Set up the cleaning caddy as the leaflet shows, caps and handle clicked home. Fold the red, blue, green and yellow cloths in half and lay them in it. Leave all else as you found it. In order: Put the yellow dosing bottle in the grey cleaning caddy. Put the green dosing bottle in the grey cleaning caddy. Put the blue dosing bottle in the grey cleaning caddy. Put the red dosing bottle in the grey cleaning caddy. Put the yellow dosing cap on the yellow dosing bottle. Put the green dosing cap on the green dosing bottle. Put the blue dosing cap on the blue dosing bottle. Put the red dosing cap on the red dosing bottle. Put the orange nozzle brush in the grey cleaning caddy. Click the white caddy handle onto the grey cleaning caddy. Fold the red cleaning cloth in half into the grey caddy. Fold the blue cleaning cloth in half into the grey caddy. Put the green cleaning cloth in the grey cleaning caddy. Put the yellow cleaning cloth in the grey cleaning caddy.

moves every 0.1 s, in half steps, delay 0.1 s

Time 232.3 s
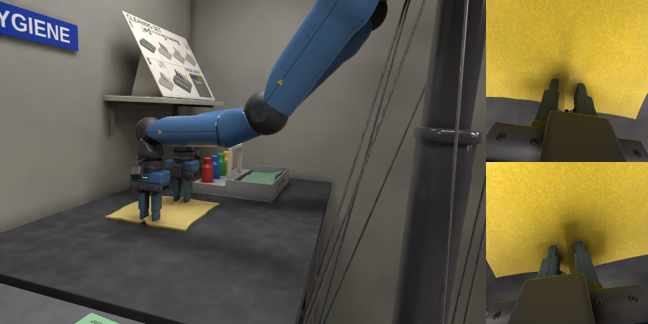C509 R453580506499600500404499528019e530497509 L440580461500600500596500472019e512505430

hold
R500502500500500500500
hold
R500502500500500500496 L500502500500500500497
hold
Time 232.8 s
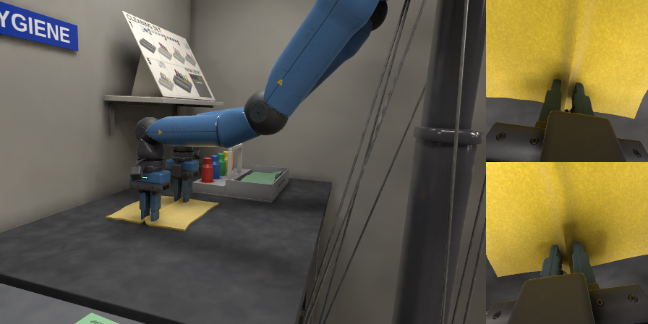C509 R453580506500600500404500528016e529496509 L440580462500600500596500472016e512505430

hold
hold
R500502500500500500496 L500502500500500500495
hold
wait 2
R500502500500500500494 L500502500500500500494
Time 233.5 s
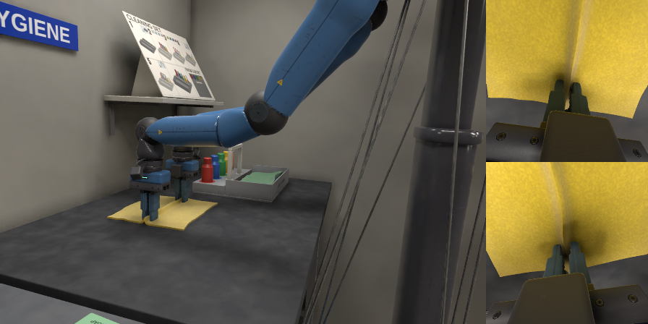C509 R453580506500600500404500528006e529496509 L440580462500600500596500472006e512505430

R500502500500500500494 L500502500500500500494
hold
hold
hold
R500502500500500500490 L500502500500500500490
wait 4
